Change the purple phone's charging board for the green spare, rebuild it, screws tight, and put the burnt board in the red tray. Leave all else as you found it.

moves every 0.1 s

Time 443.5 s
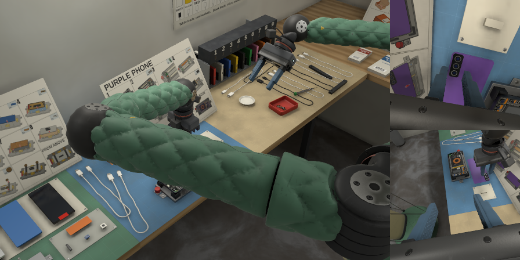C540 R552690536444564447431500573062e708668564 L490746526500600500569500428026e449641416

L500507498
L500506498
L500504498
hold
hold
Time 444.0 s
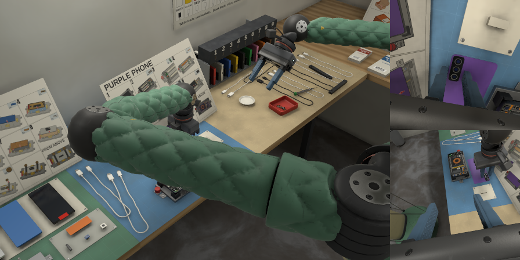C540 R552690535444564448431499573062e708668564 L490749526500600500569500428026e449642417

L500499499500500500497
hold
L500500499500500500497
hold
L500499499500500500497
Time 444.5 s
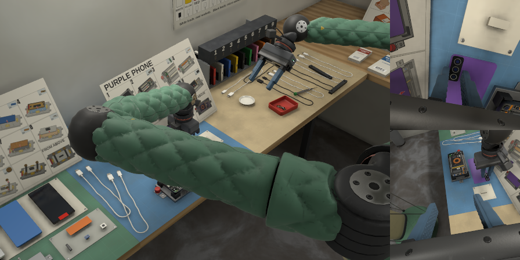C540 R552690535444564448431500573062e708668564 L490749526500600500569500428018e449642417

hold
L500499499501500500497
hold
hold
hold
L500495498
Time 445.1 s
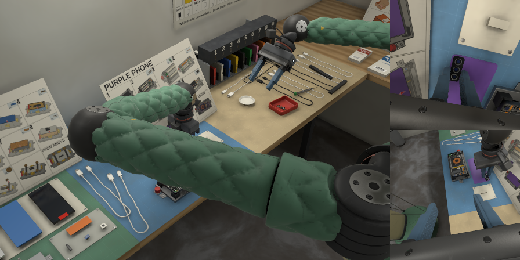C540 R552690535444564448431500573062e708668564 L490749526500600500569500428017e449642417

L500489498
L500480499
Re495503501 L501474496e501489501
L504471484
L508473470
